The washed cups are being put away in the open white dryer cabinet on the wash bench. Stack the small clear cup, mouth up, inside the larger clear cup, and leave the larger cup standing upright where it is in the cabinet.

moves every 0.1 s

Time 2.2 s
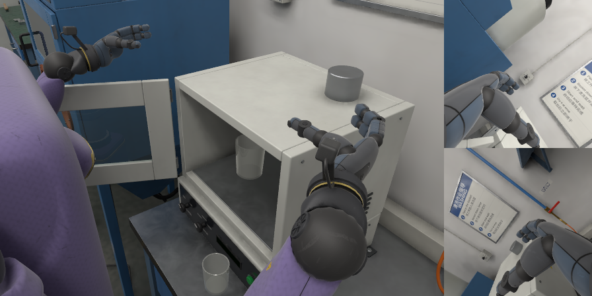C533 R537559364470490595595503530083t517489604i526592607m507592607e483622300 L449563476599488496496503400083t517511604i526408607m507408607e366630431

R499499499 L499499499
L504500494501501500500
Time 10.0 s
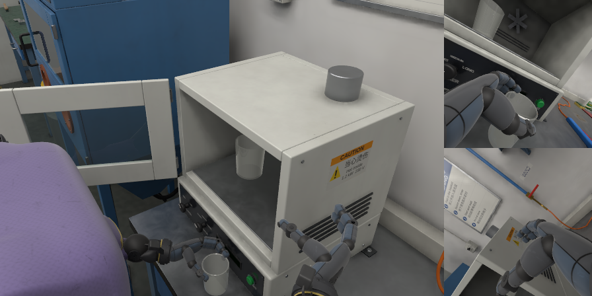C533 R538606363470489595595503530083t517489604i526592607m507592607e493660270 L494686404576531443438509422062t517497606i526420607m507420607e372684403

L487481496500502498500t500486500i500512500m500507500
L478468496500502498500
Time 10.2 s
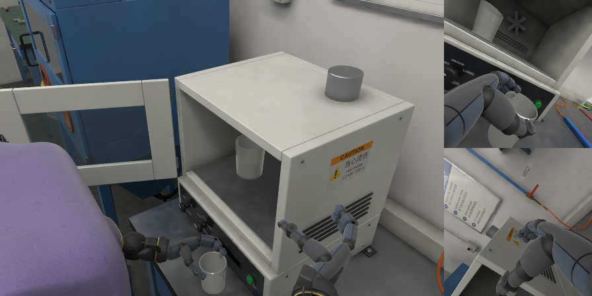C533 R538607363470489595595503530083t517489604i526592607m507592607e493660270 L491682404575530442437509423062t517497606i526420607m507420607e370683404

L472458500500502499500e481498506
L477452511500502500500e491499526
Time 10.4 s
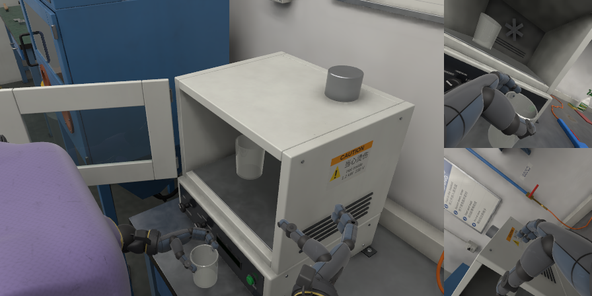C533 R538606363470489595595503530083t517489604i526592607m507592607e493660270 L485673403575530441436510424061t517497606i526420607m507420607e366683404

L488450521499501501500e506499543
L497451530499499502500e519498542
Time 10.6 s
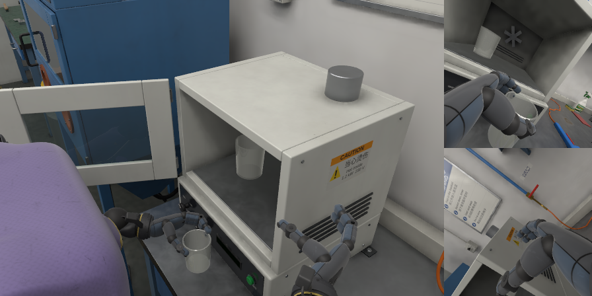C533 R537606363470489595595503530083t517489604i526592607m507592607e493660270 L482663407574530440435509425061t517497606i526420607m507420607e366683413

L503453534499497502500e528497532
L506454535500495502500e534494530
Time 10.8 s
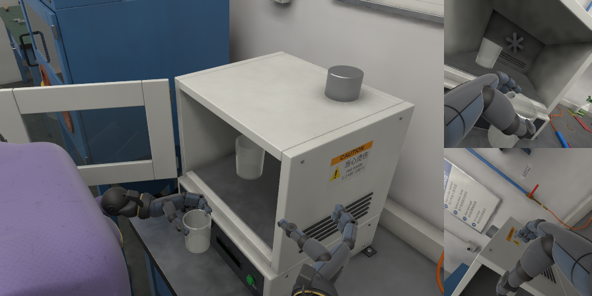C533 R538607364470489595595503530083t517489604i526592607m507592607e493660270 L483653415575531441436507423061t517497606i526420607m507420607e372682420

L508455536500493502500e536490536
L509460534500492503500e537487532
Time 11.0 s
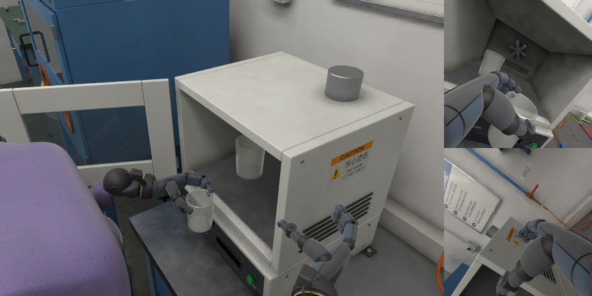C533 R538606363470489595595503530083t517489604i526592607m507592607e493660270 L485643423577533445440506420061t517497606i526420607m507420607e380680428

L509466531499491503500e536487523
L507476522499493503500e528490513
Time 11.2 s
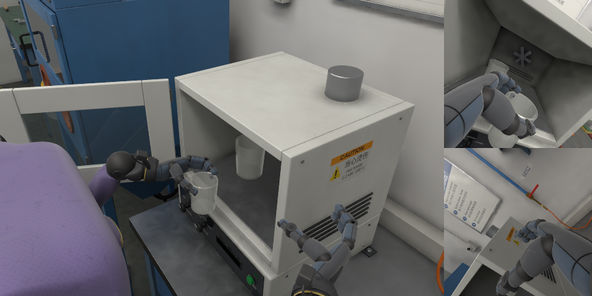C533 R538606364470489595595503530083t517489604i526592607m507592607e493660270 L487637428579534449444505417061t517497606i526420607m507420607e387677433

L504485513500496502500
L501492506
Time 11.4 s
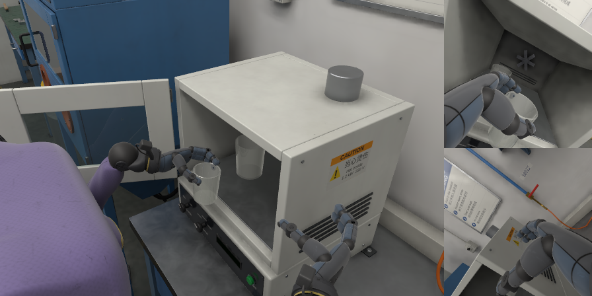C533 R538607364470489595595503530083t517489604i526592607m507592607e493660270 L488633433580536452448503415061t517497606i526420607m507420607e391676435

L499496502500499500500
hold
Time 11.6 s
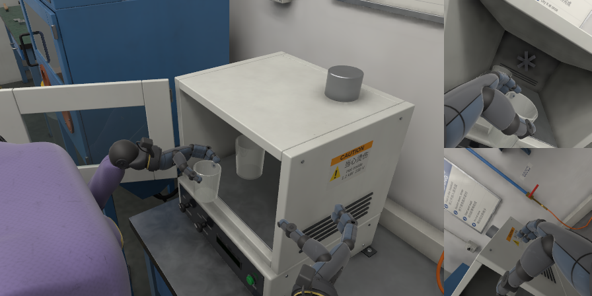C533 R537606364470489595595503530083t517489604i526592607m507592607e492660270 L489632434581536453449503414061t517497606i526420607m507420607e392676435

L499499499
L499499500
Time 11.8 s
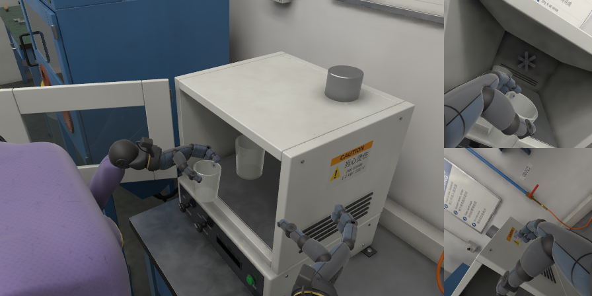C533 R537606363470489595595503530083t517489604i526592607m507592607e492660270 L489632433581536453449503414061t517497606i526420607m507420607e392676435

L501494506502496497500
L503487513504491495500e505497503
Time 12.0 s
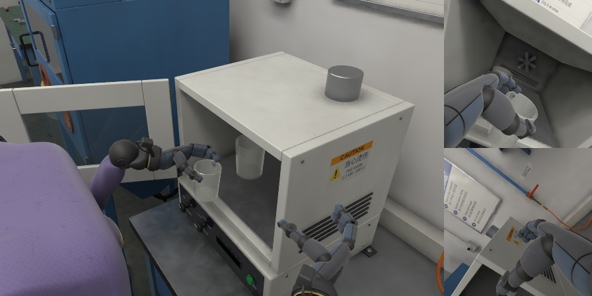C533 R537606364470489595595503530083t517489604i526592607m507592607e493660270 L489631435582535455451505413061t517497606i526420607m507420607e393676435

L505484516505488493500e506495508
L506484517505488493500e507496506
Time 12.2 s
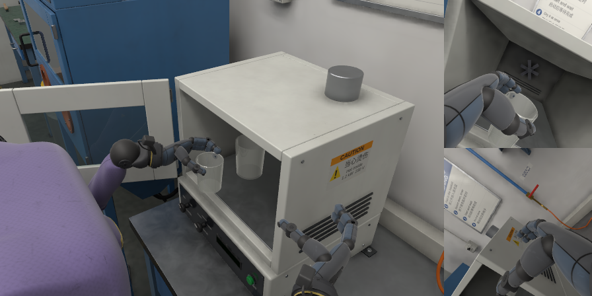C533 R538606363470489595595503530083t517489604i526592607m507592607e493660270 L491628438588533464459510409061t517497606i526420607m507420607e394675437

L507483519506488492500e506495507
L508482521507488490500e506495505
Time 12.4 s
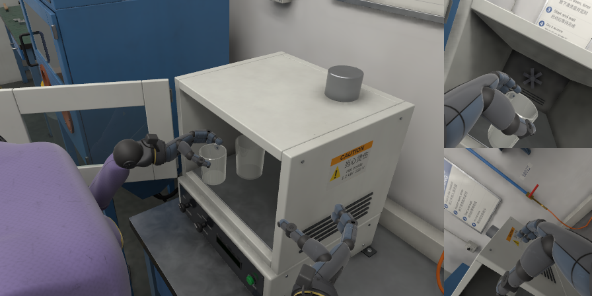C533 R538606364470489595595503530083t517489604i526592607m507592607e493660270 L493625443592529474468516407061t517497606i526420607m507420607e395673438

L508483522507488489500t498486500e508498499
L510485523507488488500e508498500
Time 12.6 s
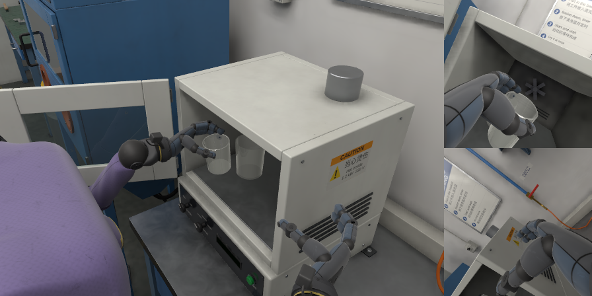C533 R537607364470489595595503530083t517489604i526592607m507592607e492660270 L495621448596522484478523405061t517497606i526420607m507420607e397673438

L512486524508490487500e506496505
L514487525509492487500e507496502
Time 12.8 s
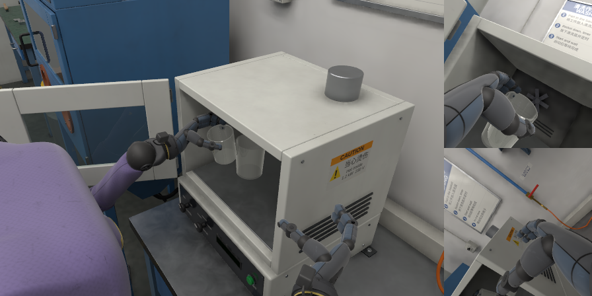C533 R538607363470489595595503530083t517489604i526592607m507592607e493660270 L498618454599514492489531406061t517497606i526420607m507420607e398672439

L516490524508493489500e509494505
L518493522506495491500e512493505
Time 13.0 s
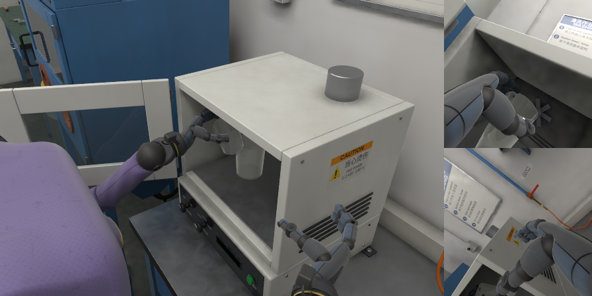C533 R537606364470489595595503530083t517489604i526592607m507592607e492660270 L501615459600506498496537407061t516497606i526420607m507420607e400671440

L519497521504497494500e513491507
L520499520e512488512
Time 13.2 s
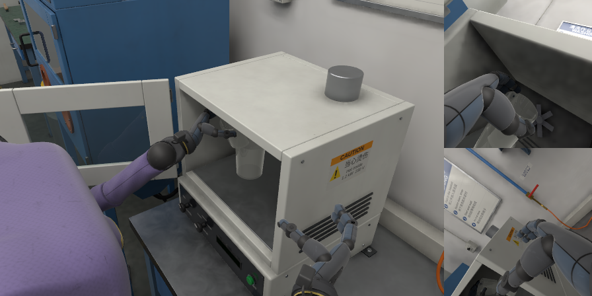C533 R538607364470489595595504530083t517489604i526592607m507592607e493660270 L506615464600501501500541409061t516497606i526420607m507420607e402669441

L517502518e511488511
L514505515498500502500e509491506
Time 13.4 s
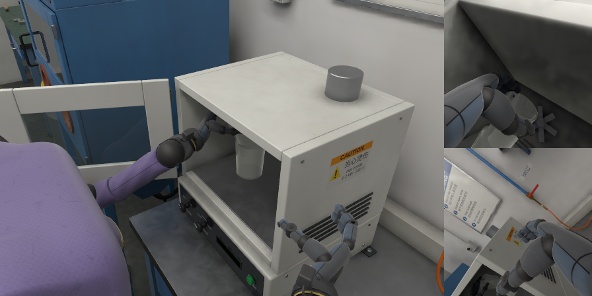C533 R538606364470489595595503530083t517489604i526592607m507592607e493660270 L510615468600500501501541409061t516497606i526420607m507420607e405667444

L511510511496500504500e507493504
L508512509494500505500e505495504
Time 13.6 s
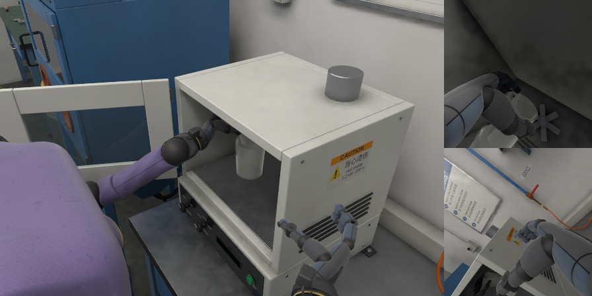C533 R538606364470489595595503530083t517489604i526592607m507592607e492659270 L513617471600503501500538408061t516497606i526420607m507420607e406665445

L506514508492500508500e505496502
L505514507490500510500
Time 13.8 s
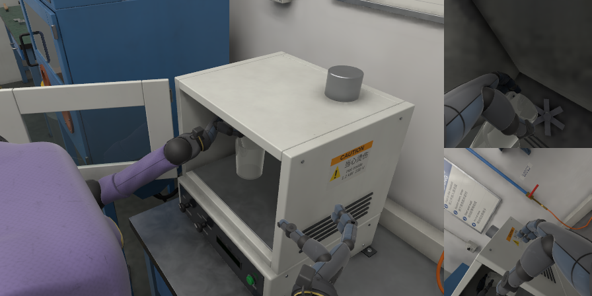C533 R538607364470489595595503530083t517489604i526592607m507592607e492660270 L515621473600509501498533405061t516497606i526420607m507420607e407664446

L505514506489500511500
L505515507489500511500t500486500
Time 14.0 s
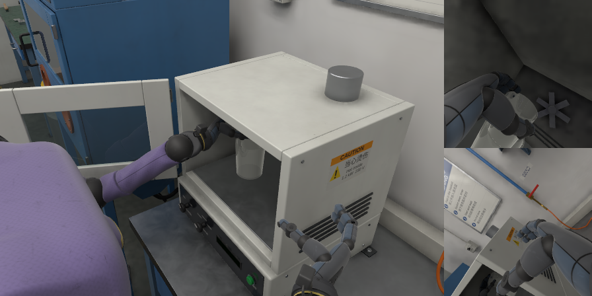C533 R537606363470489595595503530083t517489604i526592607m507592607e492660270 L516625474599517499495524403061t516497606i526420607m507420607e408663447

L505514507489500511500
L504514506489500511500
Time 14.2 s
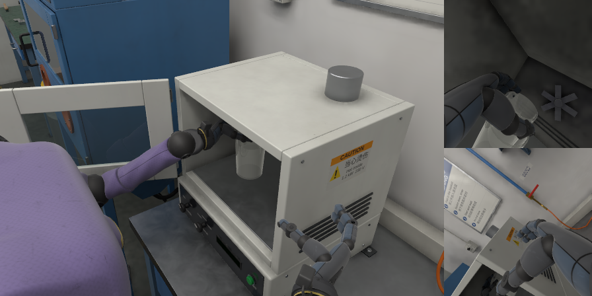C533 R538607364470489595595503530083t517489604i526592607m507592607e492660270 L518629476597525498494515401062t517497606i526420607m507420607e410661448

L502508503493500507500
hold
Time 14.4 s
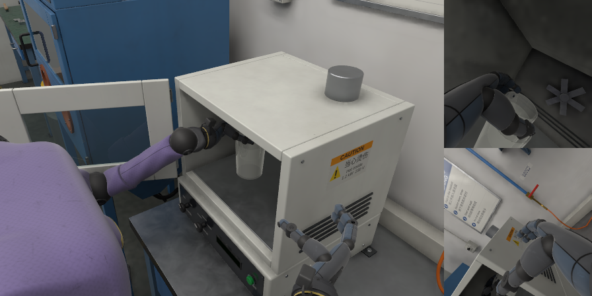C533 R538607364470489595595503530083t517489604i526592607m507592607e492660270 L518631477595530496493509401062t517497606i526420607m507420607e411660448

hold
hold
hold
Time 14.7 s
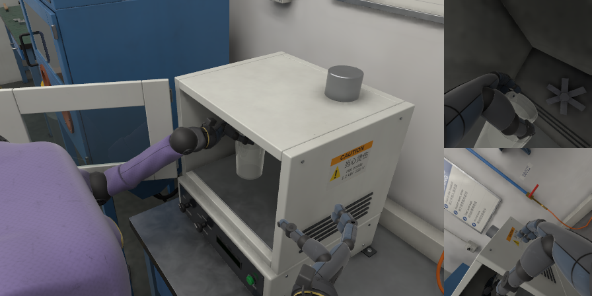C533 R537606364470489595595503530083t517489604i526592607m507592607e492660270 L518631477595530496493509401062t517497606i526420607m507420607e411660448

L497500499
L496503498
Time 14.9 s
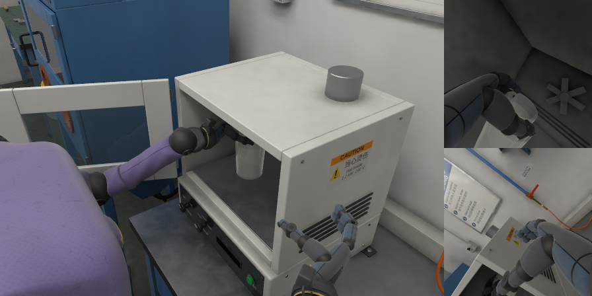C533 R538607364470489595595503530083t517489604i526592607m507592607e492660270 L518632476595530496493509401062t517497606i526420607m507420607e411660448

L497504499
L498503500
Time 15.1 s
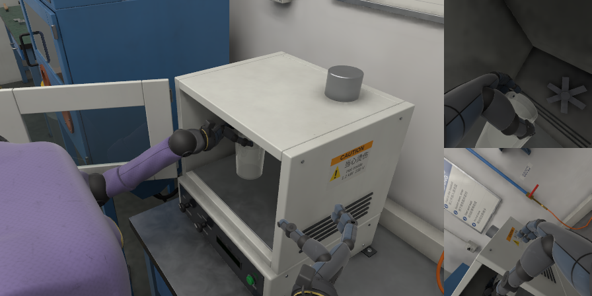C533 R537606364470489595595503530083t517489604i526592607m507592607e492660270 L518633476595530496493509401062t517497606i526420607m507420607e410661448

hold
hold
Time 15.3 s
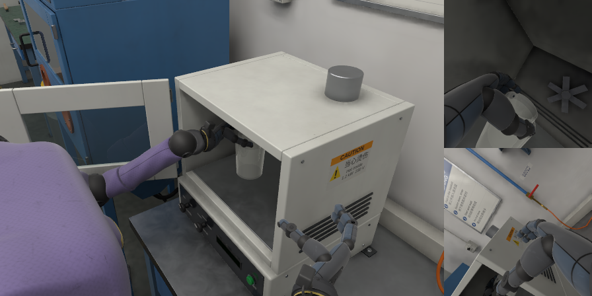C533 R538607364470489595595503530083t517489604i526592607m507592607e492660270 L518633476595530496493509401062t517497606i526420607m507420607e410661448

L498499499
hold
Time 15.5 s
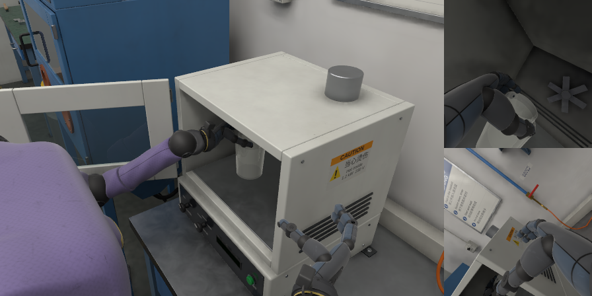C533 R538606364470489595595503530083t517489604i526592607m507592607e492660270 L518633476595530496493509401062t517497606i526420607m507420607e410661448

Lt501490500i500509500m500504500
Lt500496500i500503500m500502500
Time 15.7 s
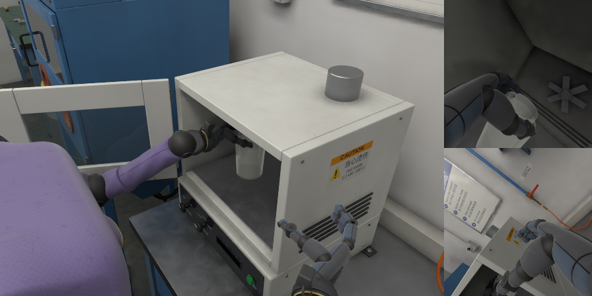C533 R538606364470489595595503530083t517489604i526592607m507592607e492660270 L518633476595530496493509401062t517498606i526420607m507420607e410661448

Lt500501500i500499500m500499500
Lt499503500i500496500m500496500
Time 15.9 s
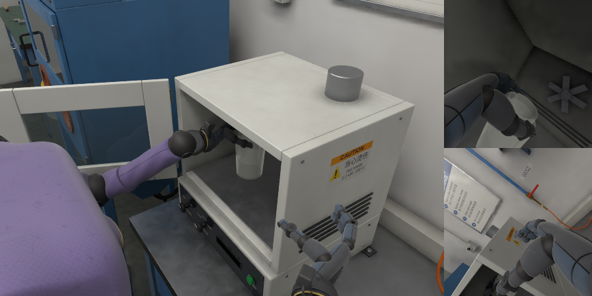C533 R538606364470489595595503530083t517489604i526592607m507592607e492660270 L518633476595530496493509401065t517499606i526419607m507419607e410661448

Lt500504500i500495500m500495500
hold
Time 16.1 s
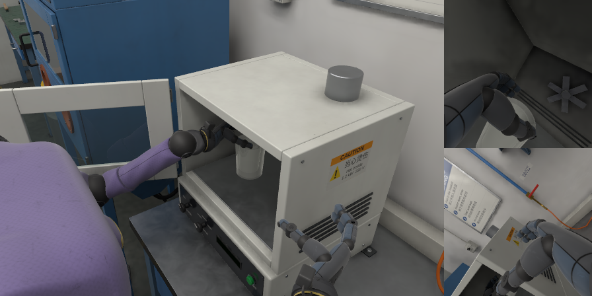C533 R538606364470489595595503530083t517489604i526592607m507592607e492660270 L518633476595530496493509401070t517502606i526416607m507416607e410661448

Lt500503500
hold
L499498500t500502500
